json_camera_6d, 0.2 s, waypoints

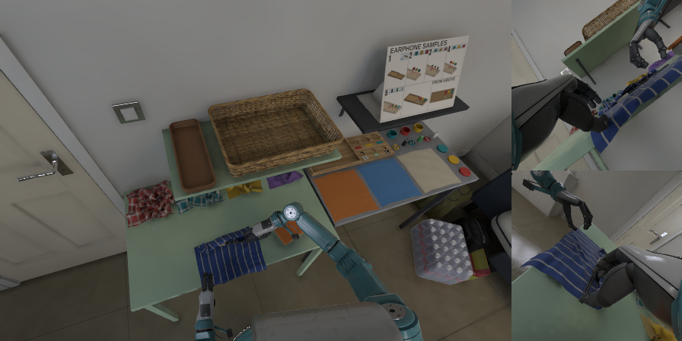R -1 291 1085, -27 60 75, -93 3 -36, 44, tips 15 17 124, 21 76 125, 4 76 125. L -180 437 996, -10 -32 94, 5 95 32, 29, tips 17 -30 121, 21 -74 125, 4 -75 125. Base. Camera 1095, 6 -58 -81
{"right": {"position": [-0.001, 0.291, 1.085], "rotation": [0.242, 0.796, -0.555, -0.931, 0.028, -0.365], "gripper": 0.044, "thumb": [0.015, 0.017, 0.124], "index": [0.021, 0.076, 0.125], "middle": [0.004, 0.076, 0.125]}, "left": {"position": [-0.180, 0.437, 0.996], "rotation": [0.994, -0.080, 0.075, 0.052, 0.945, 0.322], "gripper": 0.029, "thumb": [0.017, -0.030, 0.121], "index": [0.021, -0.074, 0.125], "middle": [0.004, -0.075, 0.125]}, "base": [0.000, 0.000, 0.000]}

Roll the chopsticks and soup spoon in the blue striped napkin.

{"right": {"position": [-0.001, 0.291, 1.085], "rotation": [0.242, 0.795, -0.556, -0.931, 0.028, -0.364], "gripper": 0.044, "thumb": [0.015, 0.017, 0.124], "index": [0.021, 0.076, 0.125], "middle": [0.004, 0.077, 0.125]}, "left": {"position": [-0.178, 0.447, 1.006], "rotation": [0.995, -0.075, 0.070, 0.051, 0.954, 0.296], "gripper": 0.061, "thumb": [0.017, 0.001, 0.122], "index": [0.021, -0.075, 0.125], "middle": [0.004, -0.074, 0.125]}, "base": [0.000, 0.000, 0.000]}
